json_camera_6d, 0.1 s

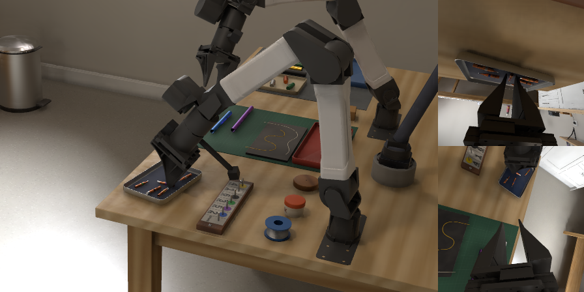R -16 -145 1742, -37 93 -5, -87 -37 -33, 30. L -102 79 1631, -58 63 52, -35 39 -85, 16. Camera 811, 5 -90 -44
{"right": {"position": [-0.016, -0.145, 1.742], "rotation": [0.328, 0.081, -0.941, -0.867, -0.369, -0.334], "gripper": 0.030}, "left": {"position": [-0.102, 0.079, 1.631], "rotation": [0.735, 0.678, 0.003, -0.354, 0.387, -0.852], "gripper": 0.016}}

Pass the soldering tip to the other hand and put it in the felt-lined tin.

{"right": {"position": [-0.016, -0.145, 1.742], "rotation": [0.327, 0.081, -0.941, -0.868, -0.368, -0.334], "gripper": 0.030}, "left": {"position": [-0.103, 0.071, 1.628], "rotation": [0.731, 0.682, 0.006, -0.354, 0.387, -0.851], "gripper": 0.016}}
